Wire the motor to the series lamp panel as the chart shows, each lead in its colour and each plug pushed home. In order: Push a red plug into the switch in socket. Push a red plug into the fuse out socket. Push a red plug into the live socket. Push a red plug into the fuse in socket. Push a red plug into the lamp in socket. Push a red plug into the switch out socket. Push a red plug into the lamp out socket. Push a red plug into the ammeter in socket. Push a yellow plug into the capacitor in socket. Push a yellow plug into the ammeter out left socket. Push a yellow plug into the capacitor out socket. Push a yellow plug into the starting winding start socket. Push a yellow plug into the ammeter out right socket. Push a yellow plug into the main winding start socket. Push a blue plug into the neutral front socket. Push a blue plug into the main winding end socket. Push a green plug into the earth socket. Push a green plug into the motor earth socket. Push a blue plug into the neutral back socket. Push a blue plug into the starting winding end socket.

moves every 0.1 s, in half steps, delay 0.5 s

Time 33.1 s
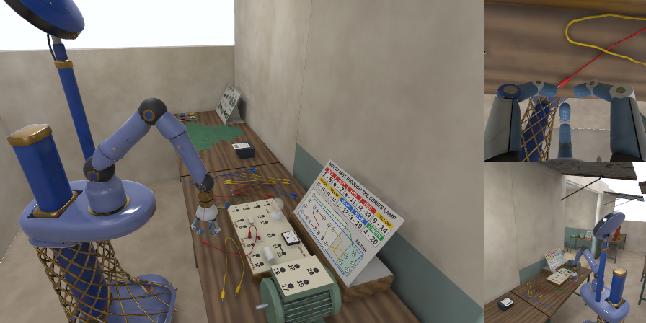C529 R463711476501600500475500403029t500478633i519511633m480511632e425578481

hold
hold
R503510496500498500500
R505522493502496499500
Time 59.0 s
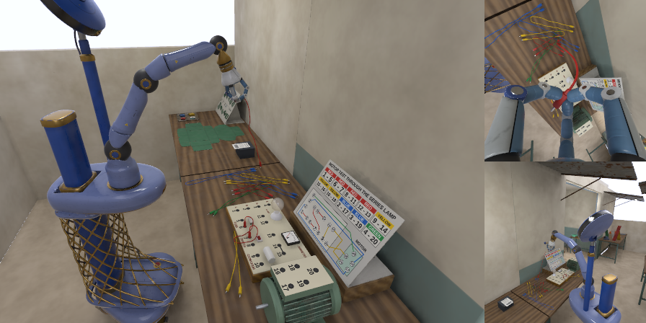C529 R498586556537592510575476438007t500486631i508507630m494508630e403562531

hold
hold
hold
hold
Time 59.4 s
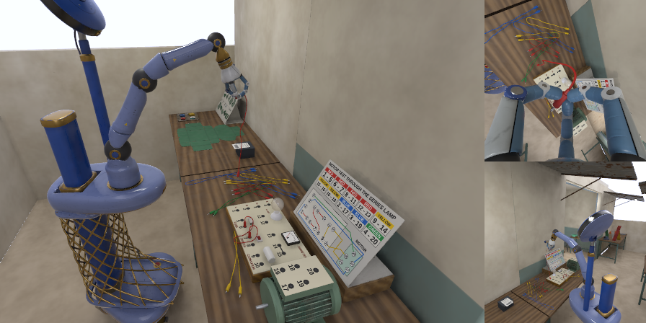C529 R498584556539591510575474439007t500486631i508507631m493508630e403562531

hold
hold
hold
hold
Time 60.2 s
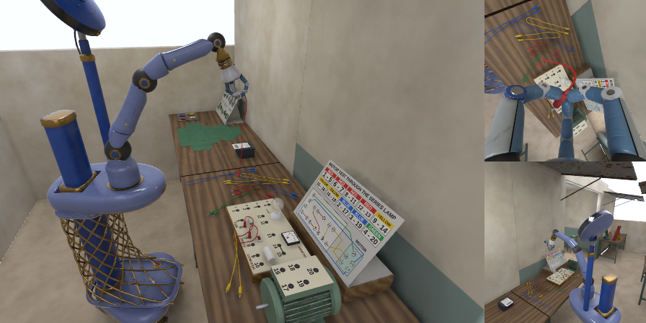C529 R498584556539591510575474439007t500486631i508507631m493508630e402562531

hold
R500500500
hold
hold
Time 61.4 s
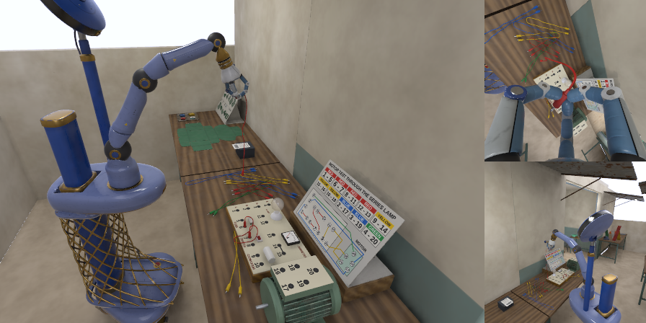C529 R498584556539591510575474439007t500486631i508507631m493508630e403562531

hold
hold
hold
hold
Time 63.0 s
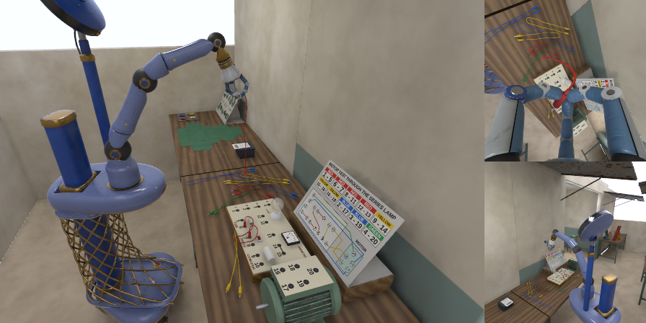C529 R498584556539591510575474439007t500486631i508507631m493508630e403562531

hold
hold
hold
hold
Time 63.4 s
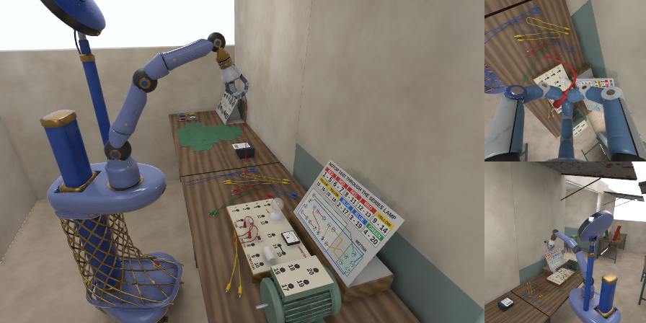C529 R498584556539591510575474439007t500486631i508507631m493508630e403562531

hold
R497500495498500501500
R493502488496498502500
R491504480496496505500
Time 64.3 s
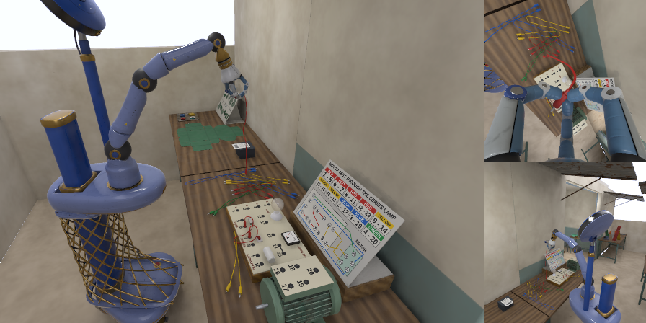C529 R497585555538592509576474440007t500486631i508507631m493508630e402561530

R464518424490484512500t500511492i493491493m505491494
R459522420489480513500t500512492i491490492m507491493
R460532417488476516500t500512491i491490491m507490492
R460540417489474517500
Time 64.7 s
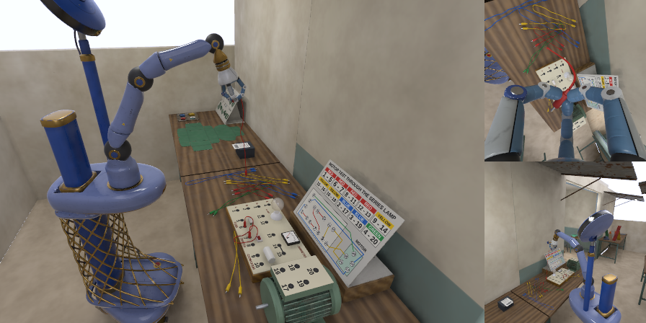C529 R494586547534594507580474446007t500486631i508507631m493508630e399560528

R461546419492474518500
R463548422493476517500
R467548429492476515500
R470548439494478514500
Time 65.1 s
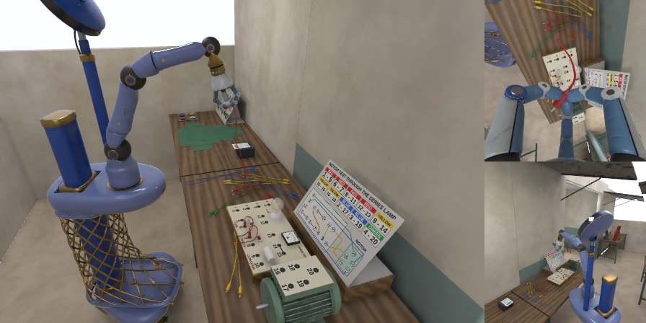C529 R485591529525597503589478461007t500486631i508507631m493508630e392556522

R476544451498480513500
R480542458498482510500
R485542467498486508500
R488540477499488507500
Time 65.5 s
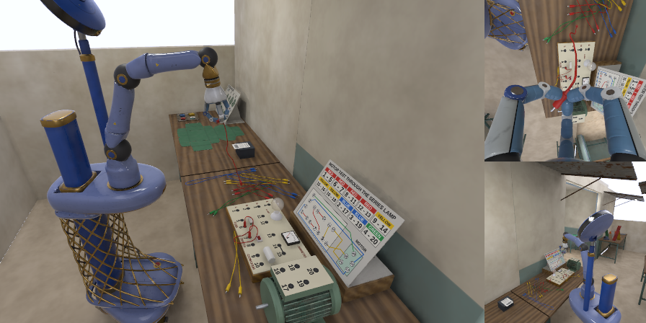C529 R477602512513599501597487480007t500487631i508507630m493508630e389556519

R495536487499490507500t500510493i493491493m506491494
R499532494501492506500t500509494i495492495m503493496
R499524498500494504500
R500518500500496500500
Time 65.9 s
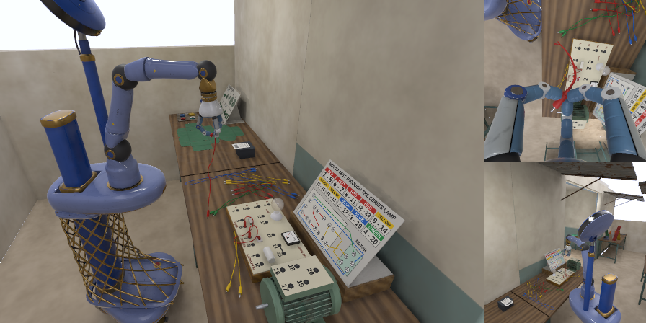C529 R472611502505600500600495495007t500487631i508507630m493508630e389556517

R503520505504496498500
R507530510509494500500
R516552517518492500500
R521576523526488498500
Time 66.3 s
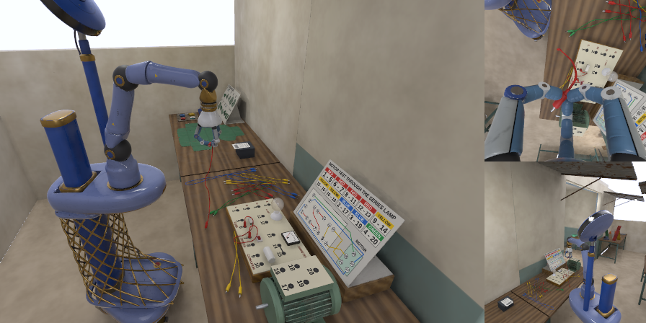C529 R471619499500600500600500502007t500486631i508507631m493508630e391556516

R527598529534486496500i494491494m504492496
R530612534537484494500t500511493i493491493m506491494e545528458
R530616536538482491500t500512492i492490492m507491493
R530618536542482489500t500512491i491489491m508490492
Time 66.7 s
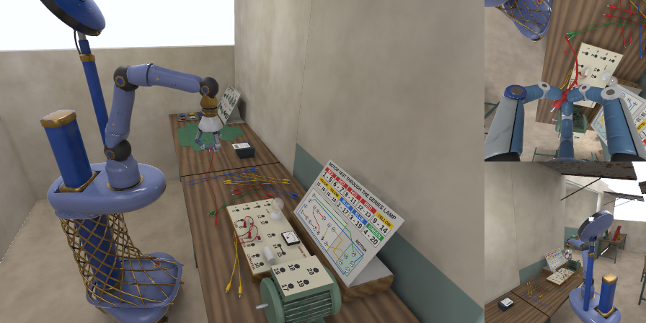C529 R472625501500600505600499506007t500486631i508507631m493508630e393557515

R530618536542484489500
R532620535541486487500t500512492i491490491
R530620536540486486500
R530618536540486486500
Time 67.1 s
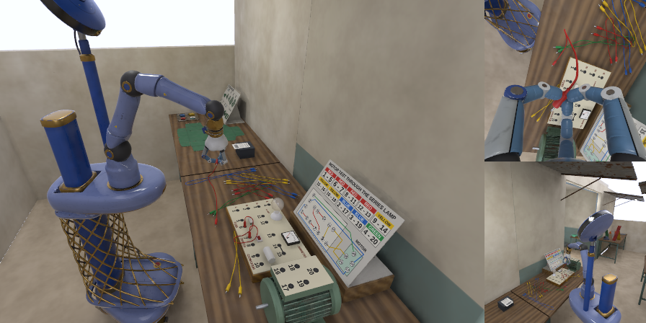C529 R477643507500597525599496514007t500486631i508507631m493507631e400561510

R530618536539488484500
R530616534537490485500
R524600528531492486500
R518580522523494488500
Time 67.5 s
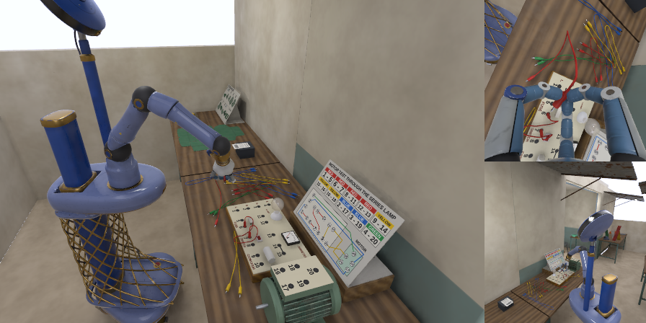C529 R484672517502583555595482524007t500486631i508507630m494507631e417578494

R512552514514498492500
R506528506507500496500
R501512502t500510493i493491493m505492494
Rt500508494i496492495m503493496
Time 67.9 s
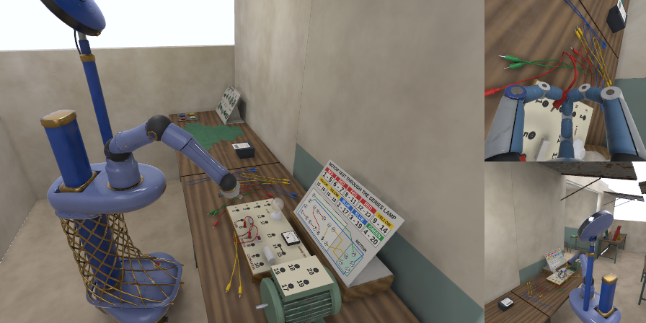C529 R490696525502565576590466526007t500486631i508507630m494507631e429604481

hold
Rt500509494
Rt500510494i495492495
hold
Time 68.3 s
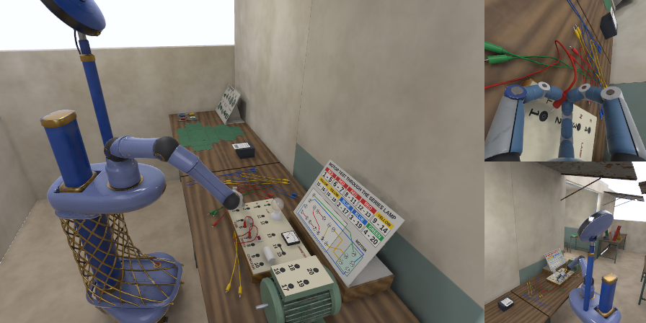C529 R493705527503557582588460525007t500486631i508507630m494507631e431614479

Ri495492494
hold
R500500500
R502506495502500499500
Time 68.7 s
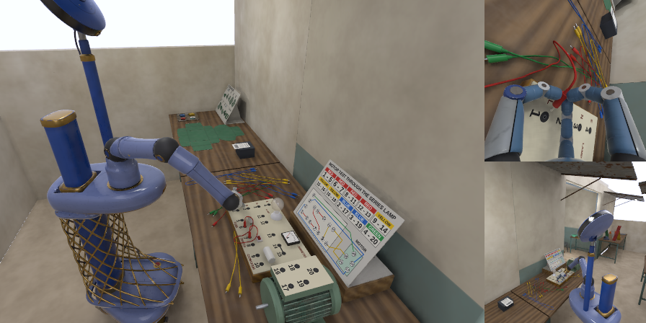C529 R493705527504557582588459525007t500486631i508506631m493507631e431613479

R503512489
R504514486
R505512488
R506510494
R505508502
R506508506
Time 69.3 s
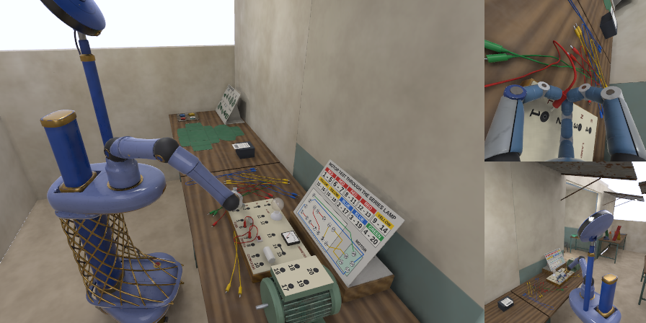C529 R493706527504557582588459524007t500486631i508506631m493507631e432615478

R506508506
R504508503
R502506499t500511493i494491493m504492495
R502504499502500499500t500512492i492490491m506491494
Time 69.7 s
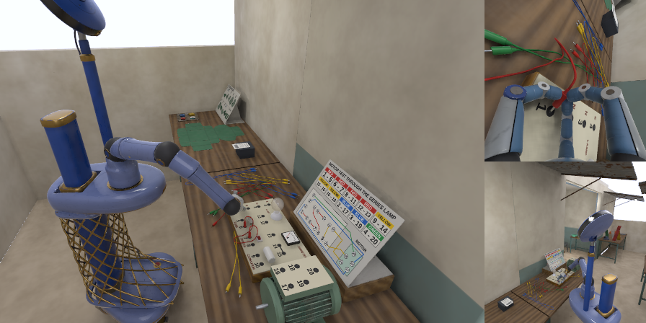C529 R494709525504557582588459524007t500486631i508506631m493507631e432618478

R502504499t500513491i490489489m507490492
Rt500514491i489489489m508490492
Ri489488488
hold
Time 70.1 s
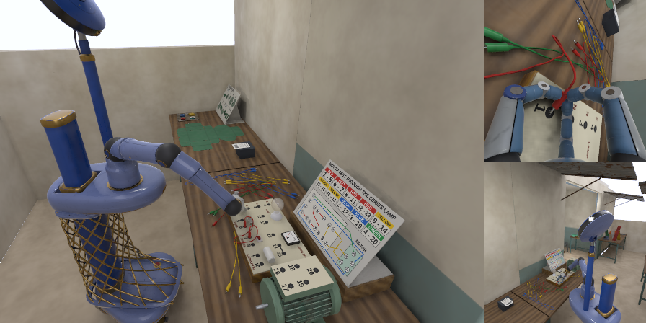C529 R495710526504557582588459524007t500486631i508507631m494507630e433619479

R502500495
R499498489
R498498483499498503500
R498496479498496508500
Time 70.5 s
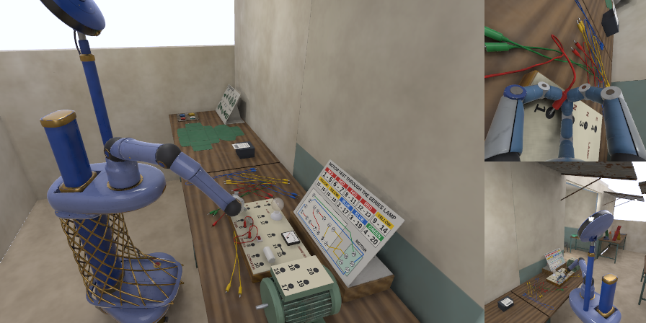C529 R495710526504556583588458524006t500486631i508507631m494507630e433620479

R501496477495490516500
R503498476492488523500t500513491i489489489m506490492
R506500481478488523500
R506500486463490520500t500512494i486493490m507490491
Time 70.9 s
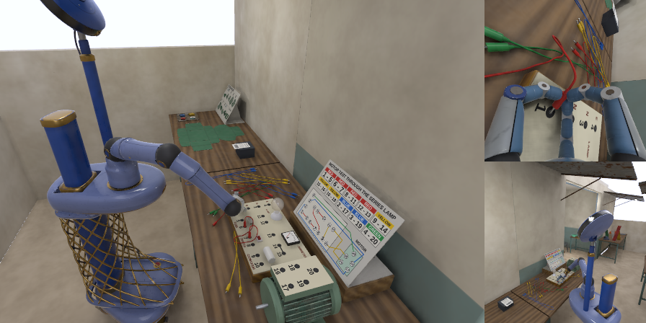C529 R494710525504556583588459524006t500486631i508506631m494507630e433619478

R506502490455490513500i487493491
R507502492450492508500m505490492
R508502494446494506500t500511494i487494492m503490493
R506502499445494500500i488494493m502491495
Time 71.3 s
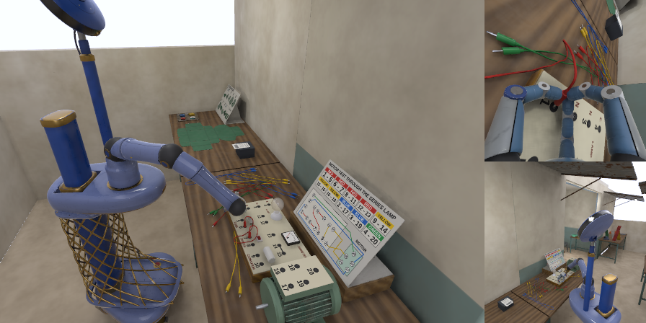C529 R494708522493559581590469531007t500486631i510505631m496508631e435622482

R505502502448496492500t500510494i489494493m501491495
R504502500450498486500i491494493
R505504497451498481500m501492496
R505504497454498477500t500509494
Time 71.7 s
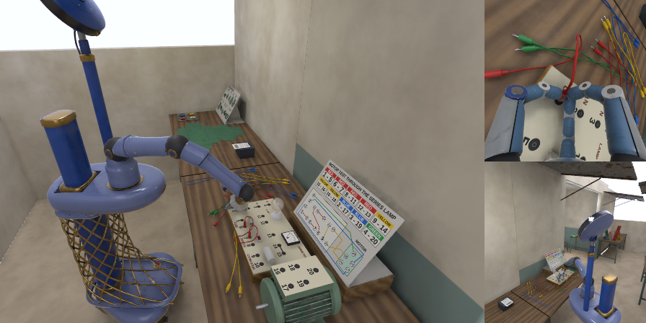C529 R495709519481581556590492543007t500486633i510506631m499509630e440613497

R506502494465500478500t500510494m501493497
R506504494477500483500i489493492m502493497
R504506495486500491500t500511494i488492491m504494496
hold
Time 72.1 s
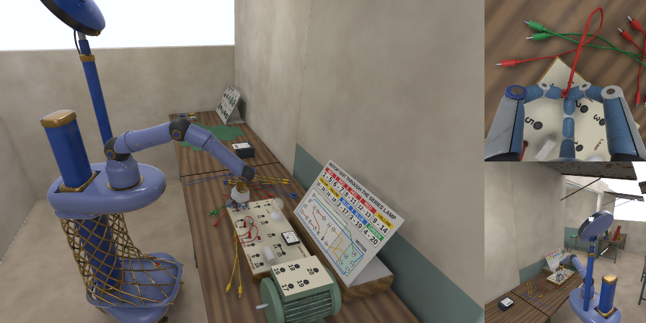C529 R496709519486596523589502546007t500486633i511506632m497508629e439600513

Ri489490491m506497496
hold
R501502497t500509494i491490491m505498496
Rt500508495i491490492m505498497
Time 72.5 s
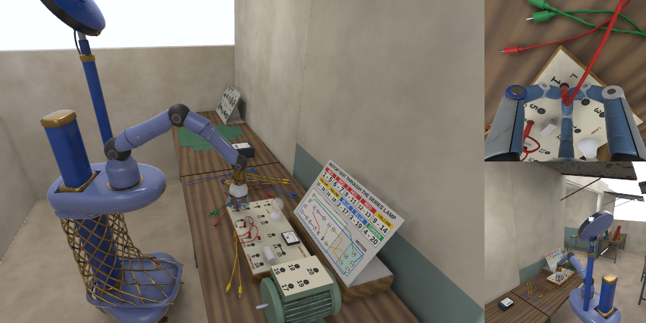C529 R497709518500600502589500546007t500486633i510507632m495506630e436594522

Rt500506496i493493494m503499498
Rt500502498i497497498m501500499
R498500501t500499500i500501500m499500500
R498496501t500499500i501501500m498500500
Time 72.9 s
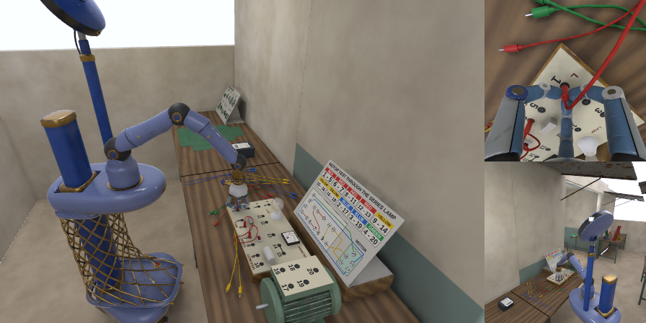C529 R497710518500600500589500546007t500487633i510508632m495506630e436594523

R498492501t500498500i502501500m498501500
R498486501t500498500i503501500m498501500
R498482501t500496500i504502500m494503501
R498484501t500497500i503501500m493502501
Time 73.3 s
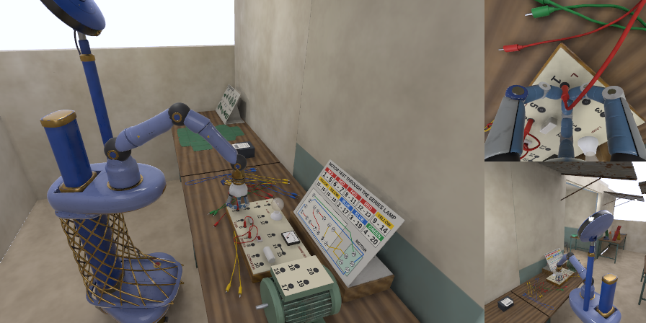C529 R497710518500600500589500546007t500486633i511508632m495506630e436594523

R498490501i502500500m493502502
R498494501
Ri501499500m497500501
hold
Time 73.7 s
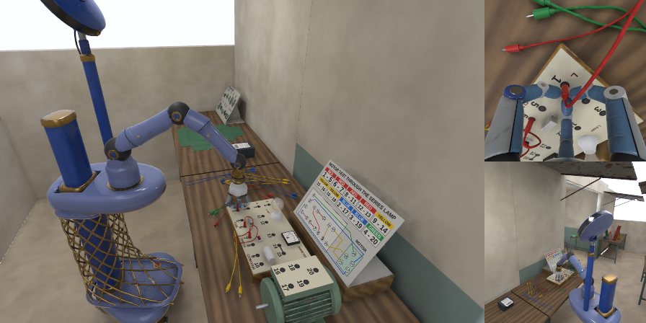C529 R497708518500600500589500546012t500484633i513509632m493507630e435592523

hold
Rt500506500i496497500m504498500
R498498501
Rt500505500i496498500m504498500
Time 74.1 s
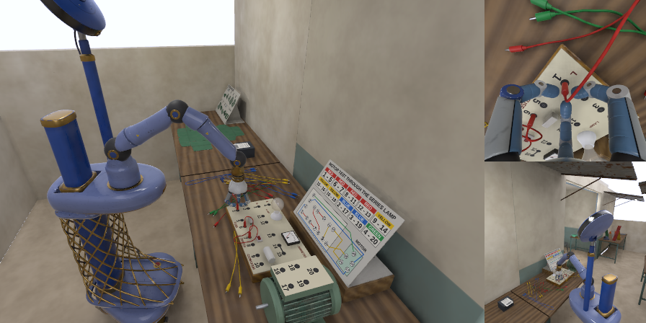C529 R497706518500600500589500546020t500481633i515510632m485510632e434591523

Rt500505500i496498500m504497500
Rt500505500i496498500m504497500
Rt500505500i496497500m504497500
R502500499t500505500i496497500m504498500
R503502496t500500499i499500500m504498500
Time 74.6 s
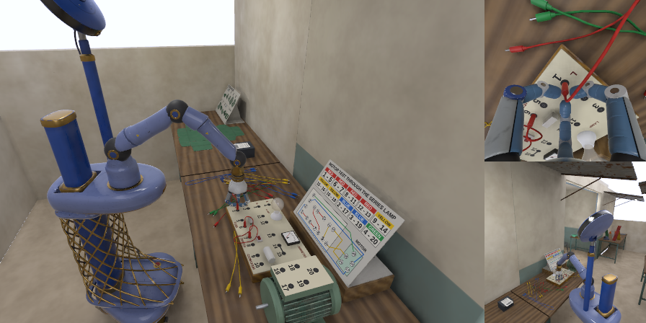C529 R496706518500600500589500546014t500485633i513507633m487508632e434591523

R501508497t500503497i496498497m504498497
R500514500t500509494i489494492m510494492
R500516500t500514491i484490486m515491486
R500518500t500515489i482489484m517490484
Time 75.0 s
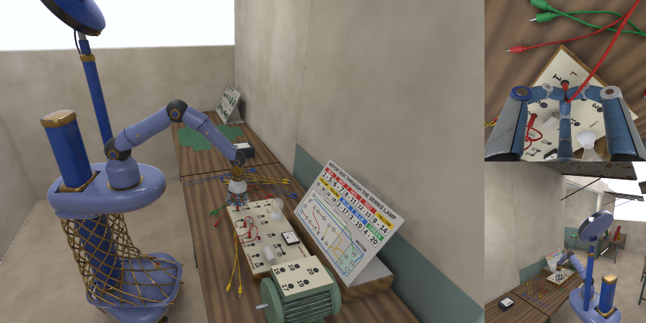C529 R496706518500600500589500546003t500491633i509505633m492505633e434591523

R500522500
R500522500
Rt500514490
hold
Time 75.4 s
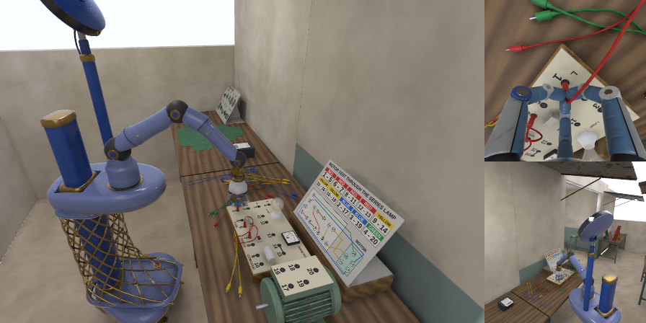C529 R497706518500600500589500546002t500492632i508505633m493504633e435591523

hold
R501510502t500512492i484490487m515491487
R501500502t500502496i494496494m505497494
R500498500t500490500i506503499m493504499
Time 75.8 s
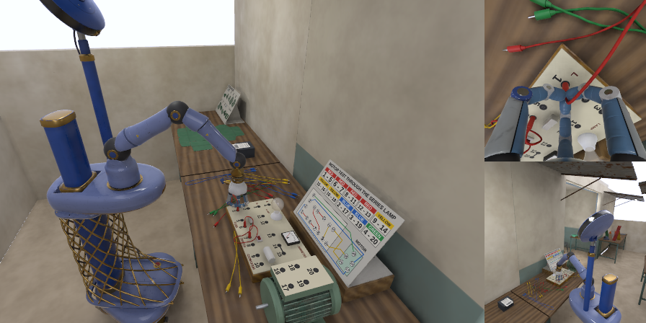C529 R497708518501600500589499546002t500492632i508506632m493505632e435592523

R500496500t500486501i511506500m488507500
R500494500t500486501i512507501m487508502
R500492500t500494501i507504502m493504502
R500484500t500499500
R500470500
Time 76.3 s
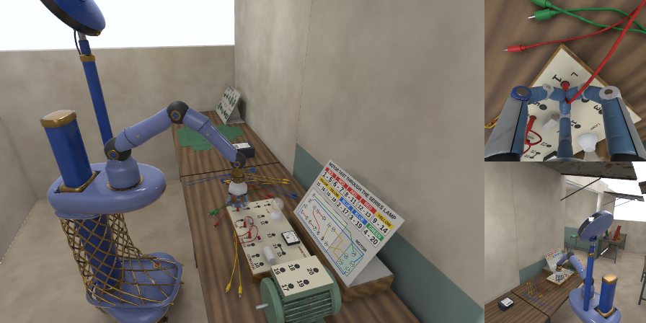C529 R497708518500600500589500546003t500490631i509505631m492504631e435592523

R500452500
R500438500
R500432500
R500434500
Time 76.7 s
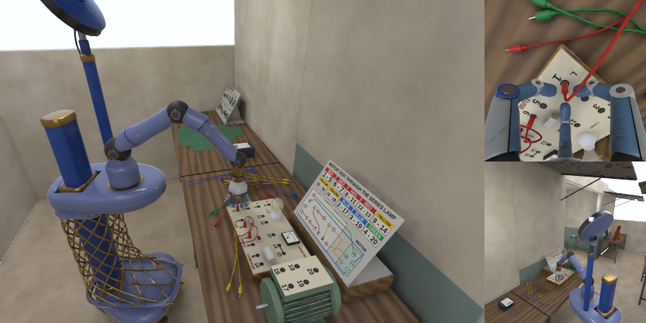C529 R497705518500600500589500546029t500477633i519511633m481511633e434591523

R500446500
R500462500
R500480500
hold
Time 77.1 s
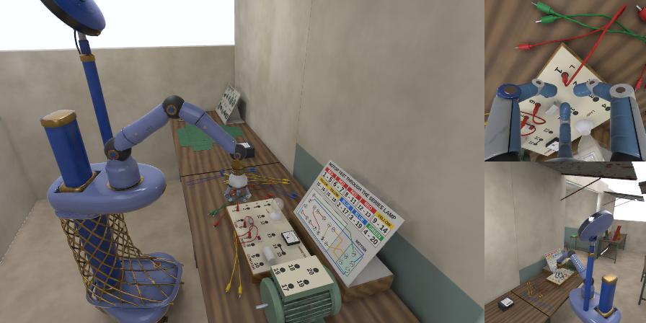C529 R497693518500600500589500546029t500478633i519511633m481511633e430585523

R500498500
hold
B500501500
B498506500
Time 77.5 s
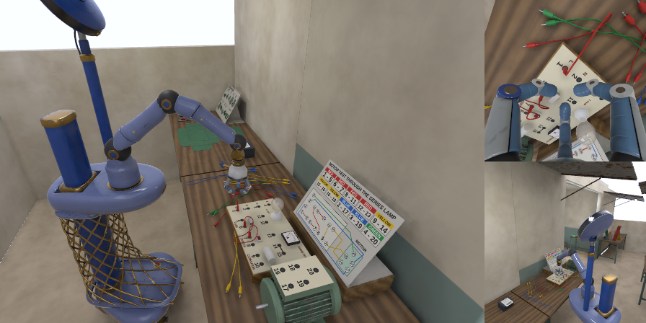C529 R497685518500600500589500546029t500478633i519511633m481511633e427581523

B495515500
B492525499
B490532499
B489535499
B490535499
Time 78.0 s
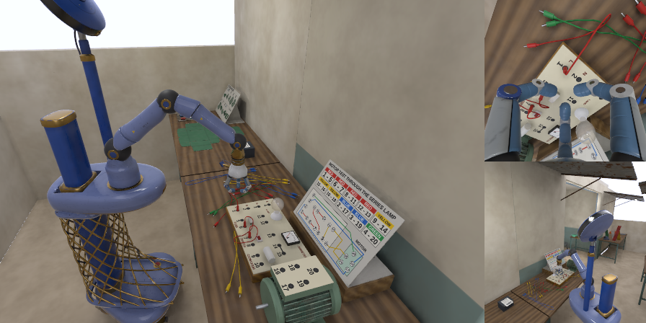C529 R497685519500600500589500546029t500478633i519511633m481511633e427581524

R500500500 B491531499
B493523499
B496512500
hold
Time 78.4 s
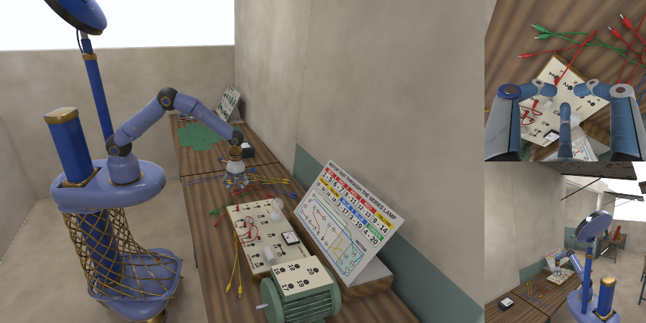C529 R493685531500600500589500546029t500478633i519511633m481511633e423581536

hold
hold
hold
hold
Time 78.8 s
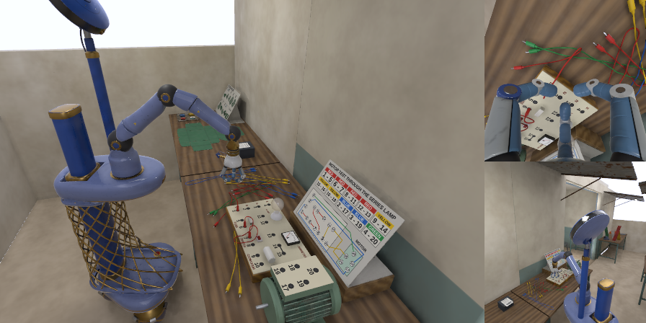C529 R490685541500600500589500546029t500478633i519511633m481511633e420581546

hold
R494502489500504500500
R488504477500508500500
R478506455500514500500
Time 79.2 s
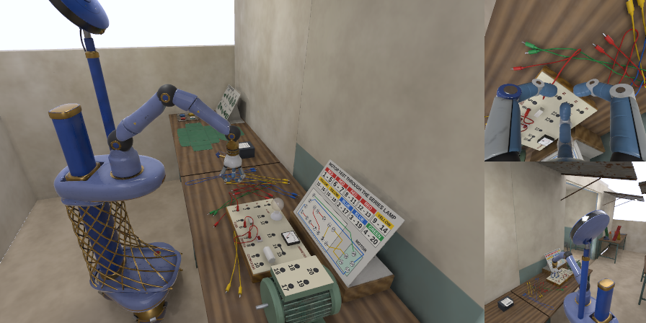C529 R490685541500600500589500546029t500478633i519511633m481511633e420581546

R469512437500522500500
R461524423500526500500
R457536416500528500500
R459552420500528500500
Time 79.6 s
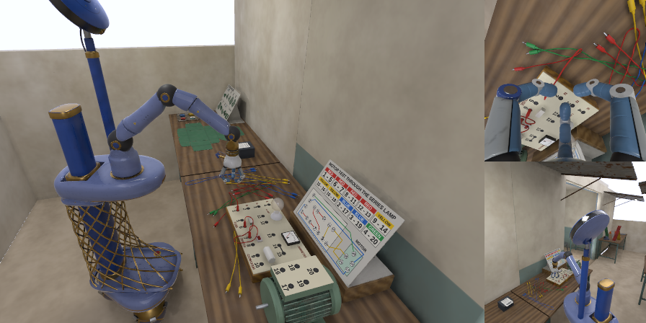C529 R489685539500600500590500543029t500478633i519511633m481511633e420580545

R463564427500526500500
R468574436500522500500
R471576441500520500500
R475570450498516501500
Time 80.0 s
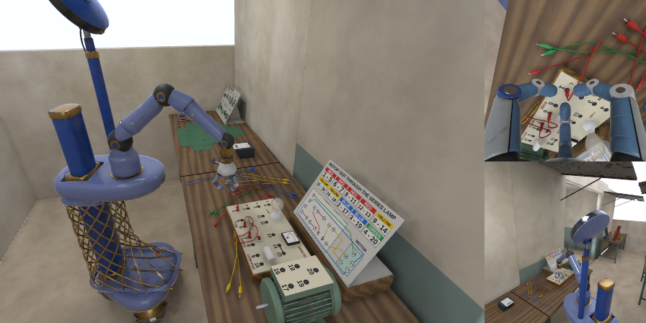C529 R481690523500600500596500527029t500478633i519511633m481511633e418579539

R480558463498512501500
R488540477499508498500
R494522489
R497510495
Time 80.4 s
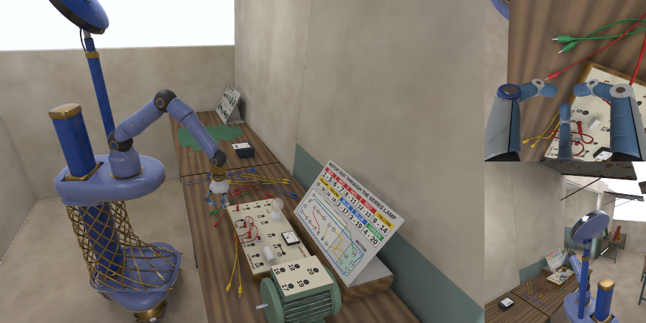C529 R474706509500600501600500509029t500478633i519511633m481511633e422585531

hold
hold
hold
hold
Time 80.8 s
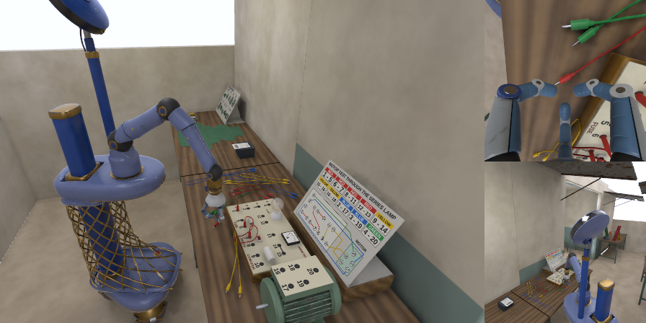C529 R471715503500600500600500503029t500478633i519511633m481511633e424590527

R502510504500502500500
R506522508500504500500
R511536512501506502500
R511542512
R507540510500504500500
R503530505
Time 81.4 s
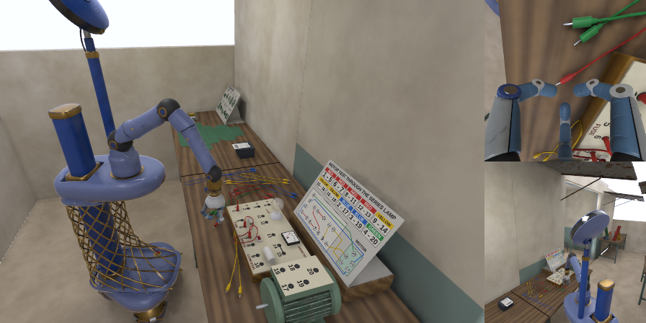C529 R471715503500600500600500503029t500478633i519511633m481511633e425591526

R496518505
R496508505i500501500
R493502504
R493502504
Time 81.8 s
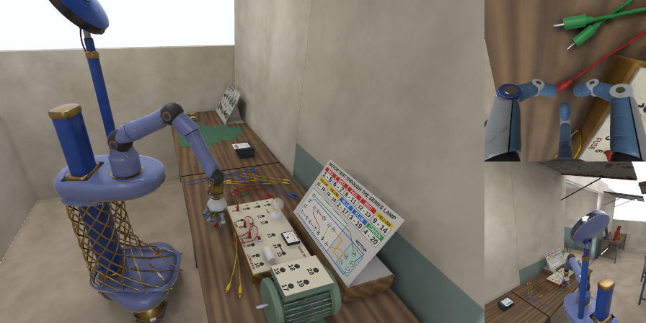C529 R473723505499600500600501499029t500478633i519511633m481511633e429598527

R496504502
R500504500
R502506499
hold
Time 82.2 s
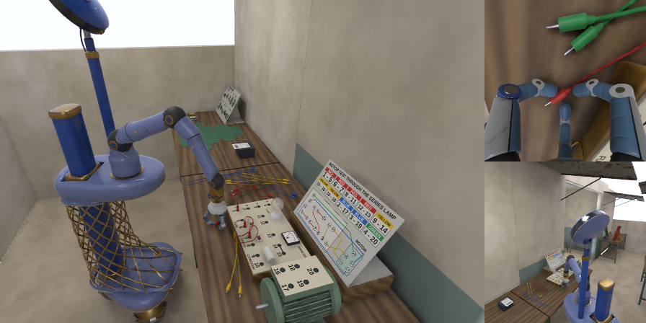C529 R473727506500600500600500499028t500478633i519511633m481511633e429599527

hold
hold
R500506500m500501501
Rt500502500i498499500m502500500
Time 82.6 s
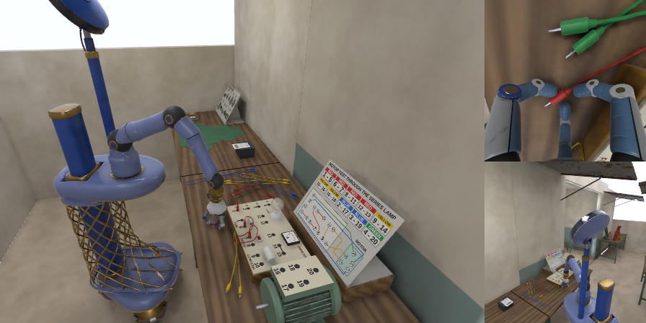C529 R472727506500600500600500499028t500478633i519511632m481511632e429599527

Rt500508500i493496500m507497500
R500504500t500504500i497498500m503499500
R500502500t500506497i491495495m509495495
Rt500512492i483490487m517490487
Rt500517488i479488481m521487481
